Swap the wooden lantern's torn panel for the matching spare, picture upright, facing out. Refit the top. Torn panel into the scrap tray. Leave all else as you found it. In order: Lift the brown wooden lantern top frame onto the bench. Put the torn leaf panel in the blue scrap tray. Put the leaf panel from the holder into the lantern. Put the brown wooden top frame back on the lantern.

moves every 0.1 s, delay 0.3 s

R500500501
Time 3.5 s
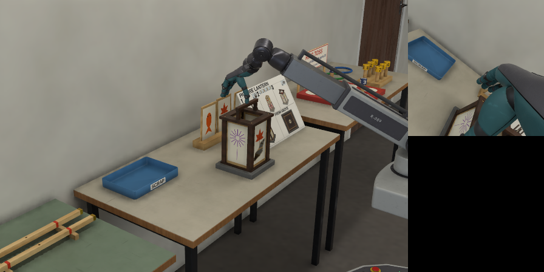C523 R527666743500600500423500563093t515490622i521603619m504605623r487605619l472601598e572628727

hold
Ri501500500r500493502l500498501
Ri502500500m501500500r500464501l501481507
Rm502500500r501442485l504457503
Rm502500500r503439464l509440482
Ri501500500r504462462l509452467
Rr503484472
Rr501496488l502495487
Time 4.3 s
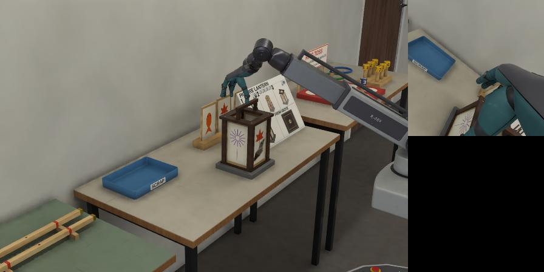C523 R527666743500600500423500563093t515490622i523603619m505605623r487570620l473581605e572628727

Rr500499495l502498494
R502499507t500504500i500497501m500496500r500500497
R506498516t500507500i500494502m500493500
R511498528t500510500i500491503m500490500
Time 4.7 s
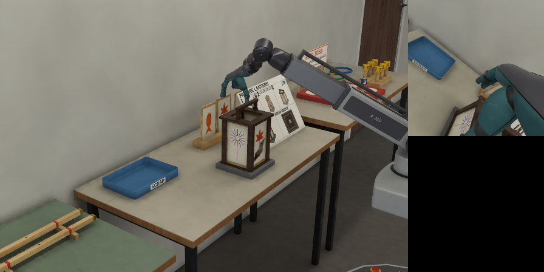C523 R527666743500600500423500563093t515490622i524603619m506605623r491532581l481533574e572628727

R515498540500499500500t500511500i500492502m500489500
R518500549500498500500t500511500i500491502m500489500
R520502552t500511500i500491501m500489500
R519503551500499500500t500510500i500490501m500489500
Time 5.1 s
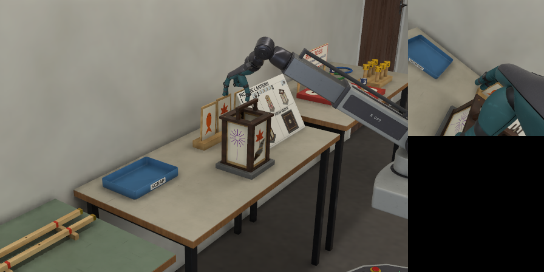C523 R529665749500600500423500563086t515497622i524598621m506598623r491532578l482532571e575628732

R518504548500499500500t500507500i500489500m500489500
R515505540t500506500i500489500m500495500
R511505529t500505500i500497500m500495500
R506503517t500506500i500497500
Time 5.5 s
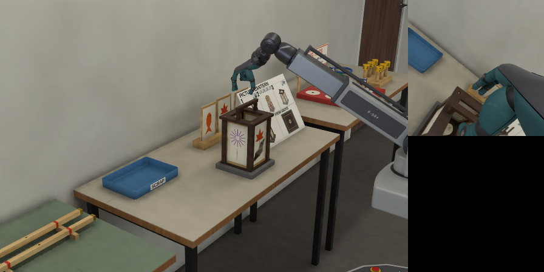C523 R537666770500600500421500561060t515510622i524586623m506584623r491532578l482532571e582628750

Rt500501499i500496500m500495499
R501500502t501516496i499486499m500487497r500499496l501500497
Rt500498500i500499500m500499500r500500499l500501500
Rt500499501m500503501
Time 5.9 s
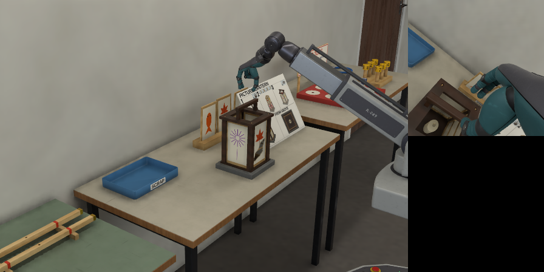C523 R542668783500600500421500561045t515518622i524578623m506577623r491532578l482532571e587630761

hold
Rr500500501l501500501
R500500502
hold
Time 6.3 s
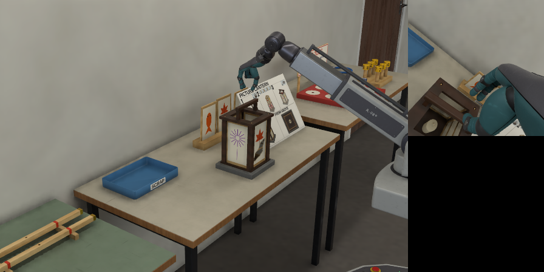C523 R543668783500600500421500561036t515521622i524573623m506572622r491532577l481532570e587630761

R500500502
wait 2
R501516502t500503500i500497500m500498500
R501532502t500506500i500494500m500495500
R501539501i500494500m500495500
R500537501t500505500i500494500m500495500
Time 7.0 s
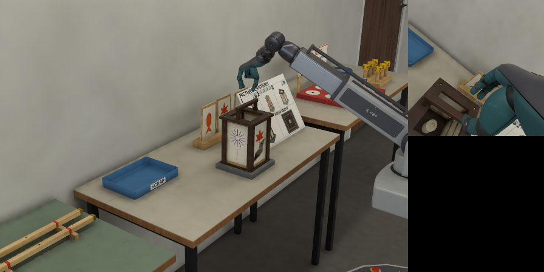C523 R542668783500600500421500561040t515520622i524575623m506575623r491532578l482532570e587630761

R500526501t500504500i500494500m500495500
R500512501t500504500i500494500m500495500
R500504501t500504500i500494499m500495500
Rt499505500i500494499m500495500
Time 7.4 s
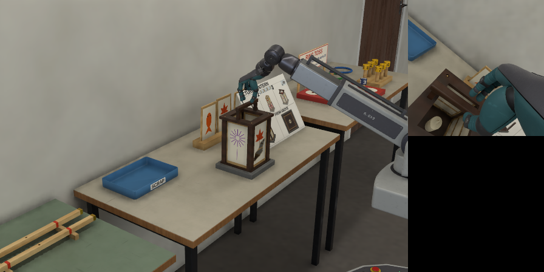C523 R543683783500600500421500561028t515526622i524568623m506569623r491532578l482532570e588643761

Rt499505500m500495500
Rt500505500i500502501m500495500
Rt500500499m500495500
Rt501505498i499496499m500497499r500500499
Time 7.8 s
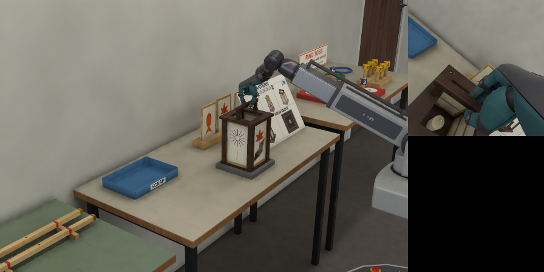C523 R542686783500600500421500561016t515531622i524561623m506563623r491532578l482532570e588646761

Rt501514495i499491498m500494496r500499496l501499497
Rt502521492i498488497m500490495
Rt502522491m499490495r500499496l502499496
Ri498490497m499489495r500499496l502500496
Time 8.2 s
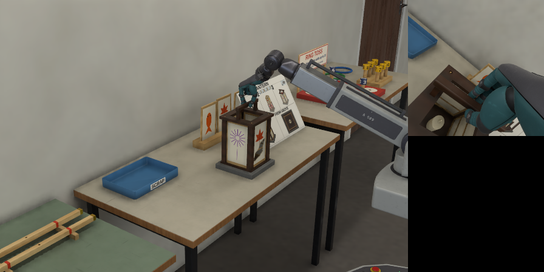C523 R542686783500600500421500561014t515532622i524562623m506560624r491532578l482532570e588646761

R501498501r500499496l502500496
R501492502500499500500r500499496l501499496
R500485501r500499496l501499496
R499479499
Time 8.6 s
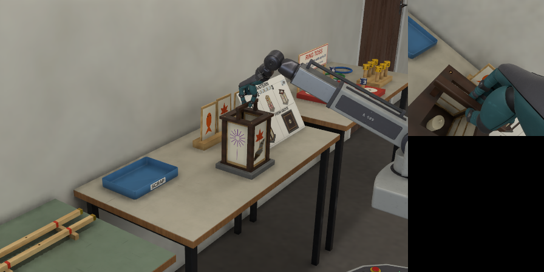C523 R543686783500600500421500561011t515534622i523559622m506560623r492530574l483531565e588646761

R495476495r500499496l500500497
R486480484
R477488472r500499496l500500498
R471495463
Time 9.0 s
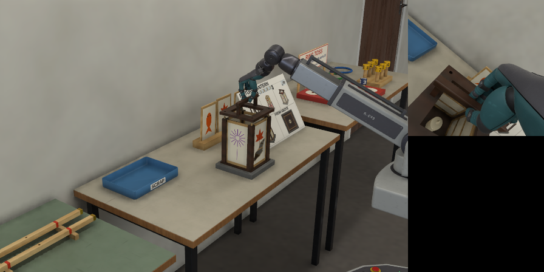C523 R542679783500600500420500561011t515534622i523559622m506560623r492529570l484530560e588641761

R469498459r500500496l500501499
R468501458
R468503459
R470509461
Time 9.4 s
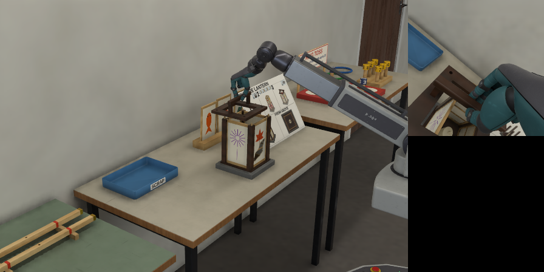C523 R532675769500600500420500561011t515534622i523559622m506560623r492528566l483530558e579636751

R471518462499500501500
R475530468
R481538475
R488546485
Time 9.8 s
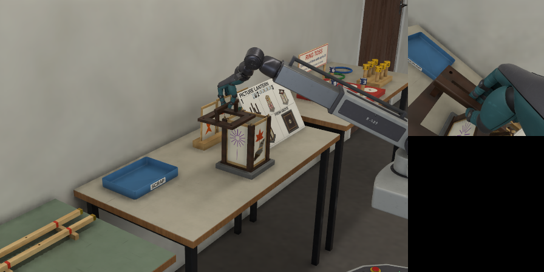C523 R518678751500600501421500561011t515534622i523559622m506560623r492528564l483531557e566637736

R493550492
R497552497
R500553500
R501553501
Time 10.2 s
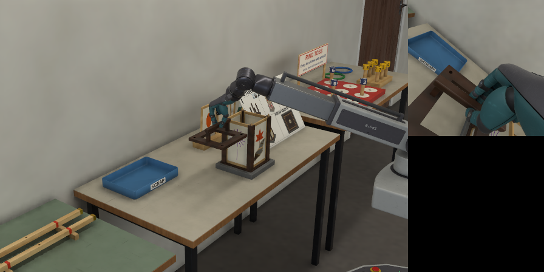C523 R510696741500600500421500561011t515534622i523559622m506560623r492528564l483531557e559651726

R500552501
R500552501
R501549502
R501541501
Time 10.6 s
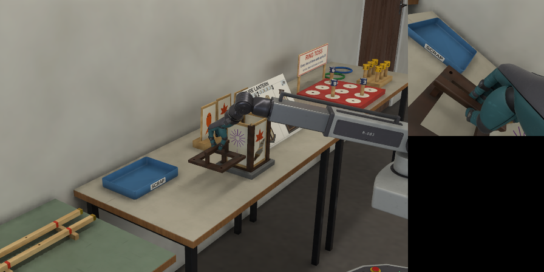C523 R510719741500600500420500561011t515534622i523559622m506560623r492528564l483531557e559671725

R500531501
R500521501
R501512501
R501505501
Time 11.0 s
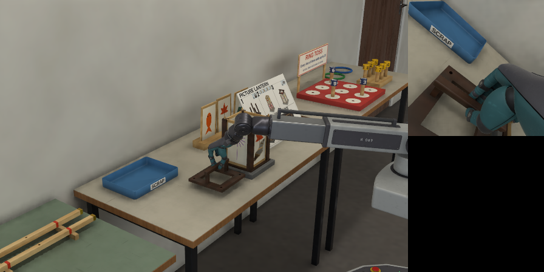C523 R510739741500600500420500561011t515534622i523559622m506560623r492528564l483531557e560689725

hold
hold
R500501501t501511497i499495499m500494498
Rt500501500i500501500m500499500r500500499
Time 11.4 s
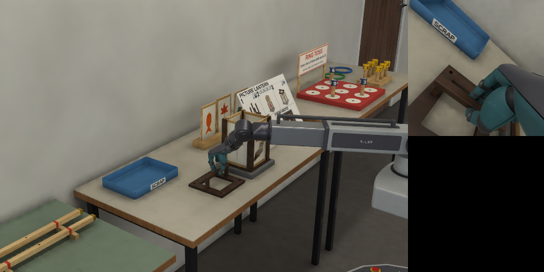C523 R510744741500600500420500561012t515533622i523560622m506560623r492528564l483531557e560695725

Rt500499500m500501500r500500499
R500499501r499500500
R500492501t500500499i500501500m500501499r499500500
R500481501t500499500i500501500m500501500r501500500
R500468501t500496500i500505500m500505500r500500501
R500458501t500494500i500507500m500507500r500500504l500501504
R500451501m500506500r499502509l500500506
R500448501t500498500l500500510
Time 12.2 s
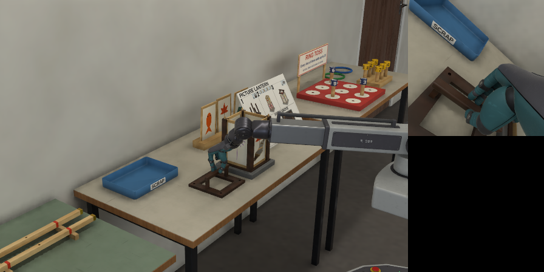C523 R510740741500600500420500561015t515531622i524561623m506562623r492528565l483531557e560692725

R501447502r500501505l500500506
R503447504i500501500r500501503
R508449508r500501503l500501502
R515452512l500501502
